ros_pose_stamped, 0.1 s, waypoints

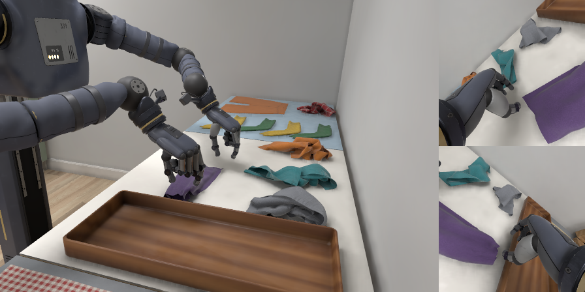R 527 -121 74, 3 4 -100, 100 0 3, 27, tips 15 18 124, 15 76 125, 6 44 74, -10 41 66, -21 39 60. L 558 130 50, 4 -4 -100, -99 11 -4, 21, tips 15 -22 124, 15 -72 125, 7 -44 73, -10 -40 66, -21 -39 59. Base. Camera 781 -744 401, -25 91 -34, 96 28 4
right_pose: {position: {x: 0.5272, y: -0.1210, z: 0.0744}, orientation: {x: -0.706, y: -0.708, z: -0.026, w: 0.003}}
right_gripper: {position: 0.0269}
right_thumb: {thumb_x: 0.0150, thumb_y: 0.0180, thumb_z: 0.1240}
right_index: {index_x: 0.0155, index_y: 0.0762, index_z: 0.1251}
right_middle: {middle_x: 0.0057, middle_y: 0.0438, middle_z: 0.0740}
right_ring: {ring_x: -0.0099, ring_y: 0.0405, ring_z: 0.0659}
right_little: {little_x: -0.0214, little_y: 0.0390, little_z: 0.0597}
left_pose: {position: {x: 0.5578, y: 0.1305, z: 0.0503}, orientation: {x: -0.665, y: 0.746, z: -0.025, w: 0.001}}
left_gripper: {position: 0.0205}
left_thumb: {thumb_x: 0.0148, thumb_y: -0.0223, thumb_z: 0.1241}
left_index: {index_x: 0.0152, index_y: -0.0720, index_z: 0.1253}
left_middle: {middle_x: 0.0067, middle_y: -0.0435, middle_z: 0.0734}
left_ring: {ring_x: -0.0098, ring_y: -0.0401, ring_z: 0.0656}
left_little: {little_x: -0.0215, little_y: -0.0389, little_z: 0.0593}
base: {forward: 0.0000, left: 0.0000, turn_left: 0.000}

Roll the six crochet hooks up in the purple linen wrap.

right_pose: {position: {x: 0.5197, y: -0.1248, z: 0.0783}, orientation: {x: -0.706, y: -0.708, z: -0.027, w: 0.005}}
right_gripper: {position: 0.0326}
right_thumb: {thumb_x: 0.0151, thumb_y: 0.0140, thumb_z: 0.1240}
right_index: {index_x: 0.0145, index_y: 0.0802, index_z: 0.1251}
right_middle: {middle_x: 0.0066, middle_y: 0.0438, middle_z: 0.0733}
right_ring: {ring_x: -0.0099, ring_y: 0.0405, ring_z: 0.0661}
right_little: {little_x: -0.0208, little_y: 0.0391, little_z: 0.0585}
left_pose: {position: {x: 0.5469, y: 0.1394, z: 0.0592}, orientation: {x: -0.673, y: 0.739, z: -0.031, w: -0.004}}
left_gripper: {position: 0.0272}
left_thumb: {thumb_x: 0.0148, thumb_y: -0.0183, thumb_z: 0.1241}
left_index: {index_x: 0.0152, index_y: -0.0750, index_z: 0.1253}
left_middle: {middle_x: 0.0067, middle_y: -0.0436, middle_z: 0.0737}
left_ring: {ring_x: -0.0099, ring_y: -0.0401, ring_z: 0.0657}
left_little: {little_x: -0.0209, little_y: -0.0391, little_z: 0.0592}
base: {forward: 0.0000, left: 0.0000, turn_left: 0.001}
